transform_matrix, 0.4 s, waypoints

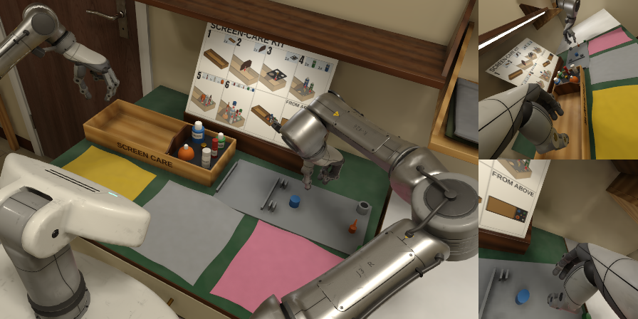R 653 -235 121, 1 0 -100, 82 -58 1, 36, tips 14 24 134, 26 76 136, 7 77 135, -11 43 72. L 621 411 190, -1 -1 -100, -50 86 0, 35, tips 14 -25 134, 25 -76 135, 7 -76 135, -11 -43 71. Base. Camera -114 -281 800, 72 24 -65, 39 -92 9
right matrix: 0.575 0.818 0.006 0.653 0.818 -0.575 -0.004 -0.235 0.000 0.007 -1.000 0.121; gripper: 0.036; thumb: 0.014 0.024 0.134; index: 0.026 0.076 0.136; middle: 0.007 0.077 0.135; ring: -0.011 0.043 0.072
left matrix: -0.864 -0.503 -0.006 0.621 -0.503 0.864 -0.006 0.411 0.008 -0.002 -1.000 0.190; gripper: 0.035; thumb: 0.014 -0.025 0.134; index: 0.025 -0.076 0.135; middle: 0.007 -0.076 0.135; ring: -0.011 -0.043 0.071
base: 0.000 0.000 0.000

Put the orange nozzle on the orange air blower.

right matrix: 0.505 0.863 0.002 0.636 0.863 -0.505 -0.003 -0.358 -0.002 0.003 -1.000 0.098; ring: -0.011 0.043 0.071
left matrix: -0.864 -0.503 -0.006 0.621 -0.503 0.864 -0.004 0.411 0.007 -0.001 -1.000 0.190; index: 0.026 -0.076 0.136
